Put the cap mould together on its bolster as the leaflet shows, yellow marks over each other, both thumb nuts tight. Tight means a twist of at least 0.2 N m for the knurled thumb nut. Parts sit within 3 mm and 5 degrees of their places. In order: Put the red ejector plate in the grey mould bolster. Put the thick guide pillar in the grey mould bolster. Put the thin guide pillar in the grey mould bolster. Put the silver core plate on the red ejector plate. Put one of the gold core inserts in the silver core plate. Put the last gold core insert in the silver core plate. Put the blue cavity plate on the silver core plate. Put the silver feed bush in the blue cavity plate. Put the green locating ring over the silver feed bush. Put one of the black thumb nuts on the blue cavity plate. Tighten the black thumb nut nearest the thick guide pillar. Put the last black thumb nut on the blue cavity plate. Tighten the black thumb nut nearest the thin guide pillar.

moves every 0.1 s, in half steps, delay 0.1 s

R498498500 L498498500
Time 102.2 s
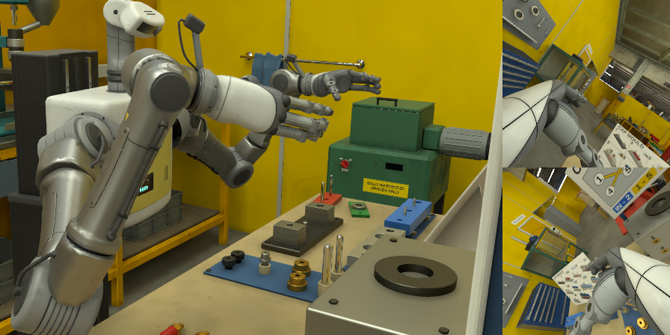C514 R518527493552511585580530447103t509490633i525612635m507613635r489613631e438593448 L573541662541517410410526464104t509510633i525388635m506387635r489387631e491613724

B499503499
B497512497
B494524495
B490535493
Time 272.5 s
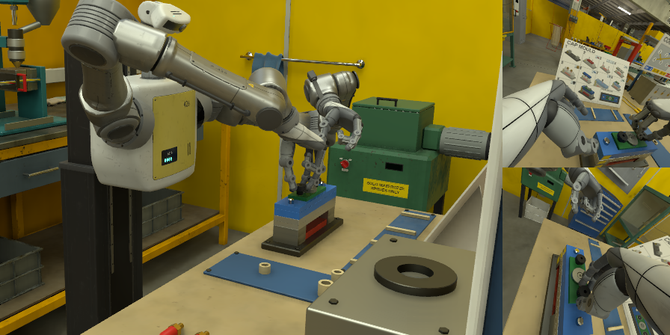C514 R531583572500600500584500555017t516533634i525567635m507568635r489547560e435505529 L555570618465558426410500543030t513482634i516417635m507453580r489457571e560583742

Rt500518494
Rt500518494
R500498502500498500500t500509498i499495499m500495499
R500498502500494500500t500501500i500499500m500499500
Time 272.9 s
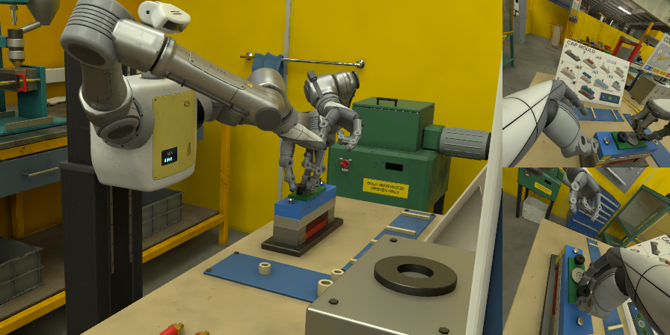C514 R531583572500600501584499554017t516533634i525567635m507568635r489547560e434505528 L555570618465558426410500543030t513482634i516417635m507453580r489457571e560583742

R498496502498480500500t500499500i500501500m500501500e509530486
R498496500498462500500
R498496500500436500500i500501500m500501500
R500496500500408500500t500499500i500501500m500501500
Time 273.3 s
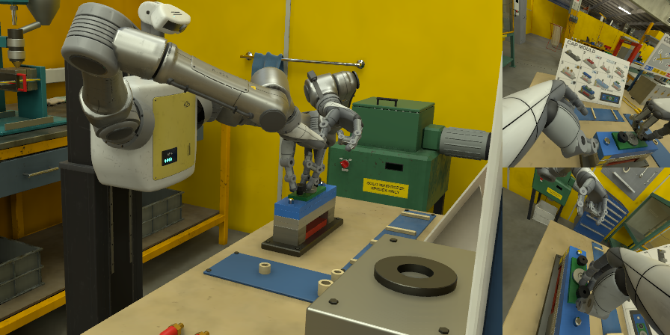C514 R531582572500600500575500566021t515531634i526568636m507569635r489547560e435510526 L555570618465558426410500543030t513482634i516417635m507453580r489457571e560583742

R500498502500392500500t499495500i500505500m500506500
R500500502500386502500t499493500i500508499m500508499r500498505
R500500502500386502500t499495500m500506499e609524525
R500500502500386502500i500503500m500502500r500499506
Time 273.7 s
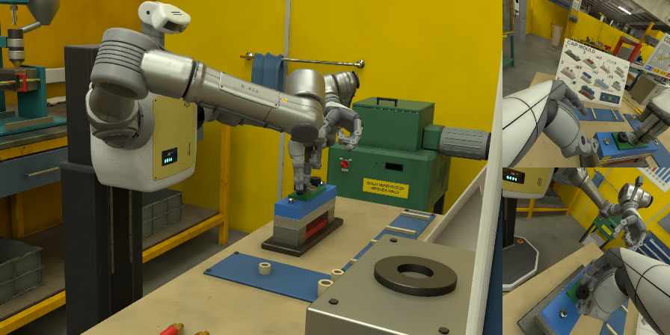C514 R531582571501600500511500599030t515527634i526573635m507574635r489546561e450519525 L555570618465558426409500543030t513482634i516417635m507453580r489457571e560583742

R499498504500384502500r500499506e608506549
R499500504498384502500r500499505
R499498504498384502500i500499500r500499504e590492559
R500498502496384501500r500499502
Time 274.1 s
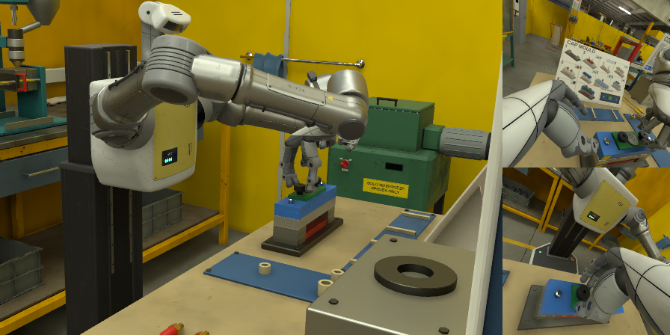C514 R531582572501600502434500575035t514525634i526577635m507576635r489544569e470521533 L556570618465558426410500543030t513482634i516417635m507453580r489457571e560583742

R500496502496386501500e563470562
R500498502496386501500e546440573
R499496504496384499500e529432569
R498496502496384499500e510434559
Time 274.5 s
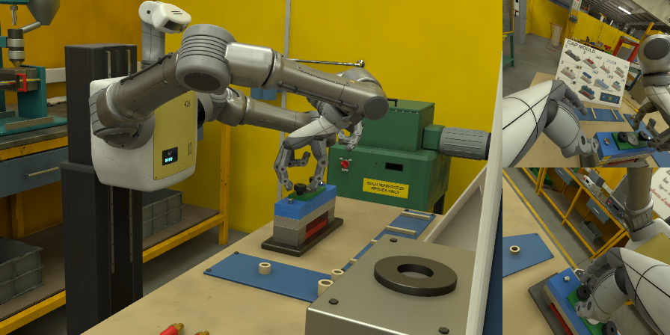C514 R531583572500600502400500501035t514525634i526576635m507576635r489543571e481514545 L556570618465558426410500543030t513482634i516417635m507453580r489457571e560583742

R496498499496386499500
R498496500496386499500e484458519
R498496500496386497500
R498496500496384497500
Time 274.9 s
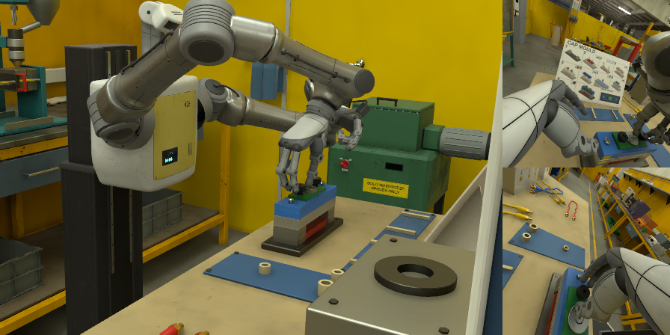C514 R531583572499600502432501427035t514525634i526576635m507576635r489543571e480503552 L556570618465558426410500543030t513482634i516417635m507453580r489457571e560583742

R496498499498384498500e444478474
R496496499498384498500
R496496499498384498500
R498496500500384498500
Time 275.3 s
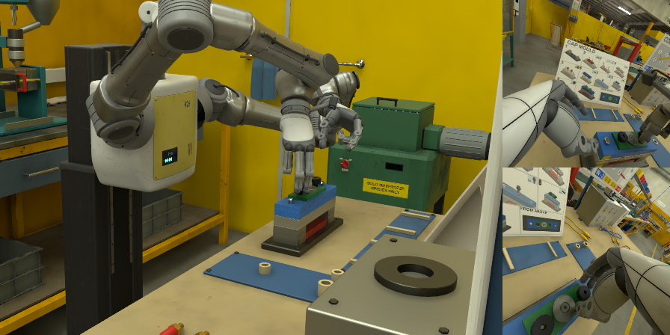C514 R531582572499600501509501400035t514525634i526576635m507576635r489543571e468498547 L556570618465558426410500543030t513482634i516417635m507453580r489457571e560583742

R498498500500386498500
R496498499501386496500
R496498499503388496500
R496500499502390498500
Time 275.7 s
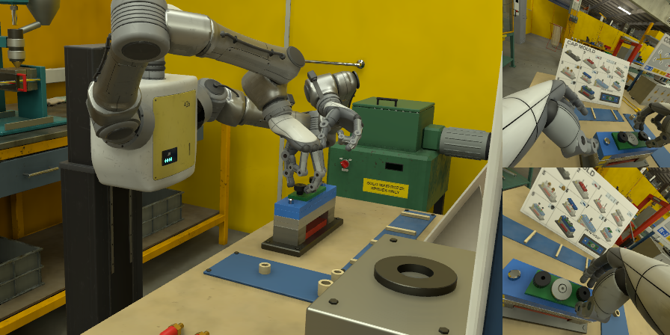C514 R531582572499600500580501440035t514525634i526576635m507576635r489543571e449504533 L556570618465558426410500543030t513482634i516417635m507453580r489457571e560583742

R496500499503410496500e438546463
R498498498503450495500
hold
hold
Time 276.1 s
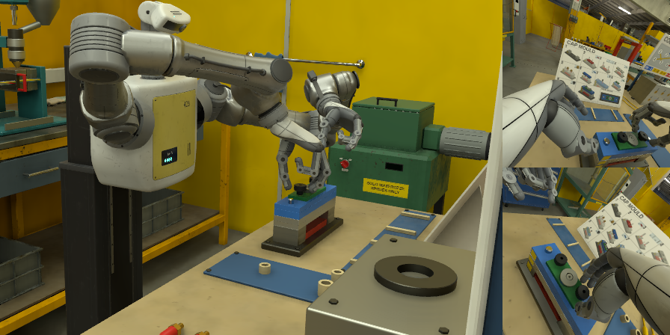C514 R531583572499600499600501497035t514525634i526576635m507576635r489543571e436512525 L555570618465558426410500543030t513482634i516417635m507453580r489457571e560583742

hold
R500498502500500500500
Ri500499500m500499500
Rt501504500i500495500m500496500
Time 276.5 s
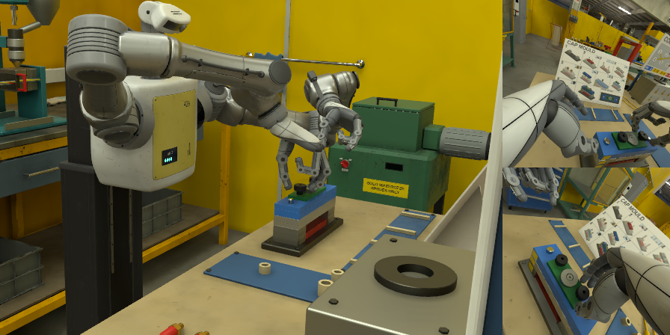C514 R531583572500600500600500498035t514525634i526576635m507576635r489543571e435513524 L555570618465558426410500543030t513482634i516417635m507453580r489457571e560583742

Rt501507500i500492500m500492500
Rt502510500i500490500m500490500
Rt502510500i500495500m500495500
Rt500498500i500494500m500495500
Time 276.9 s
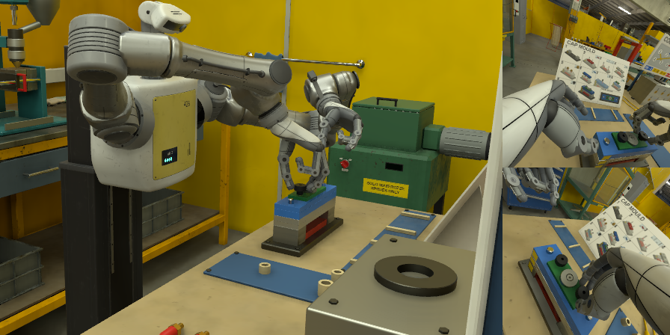C514 R531582572500600500600500498022t515530634i526569636m507569635r489543571e435512524 L555570618465558426410500543030t513482634i516417635m507453580r489457571e560583742

R498500502t500504499i499496499m500497499
Rt501512496i498493497m500494497r500500497
R498500502500502500500t502521493i498491496m499492495
R498500502500518500500t502521493m499492496r500500497
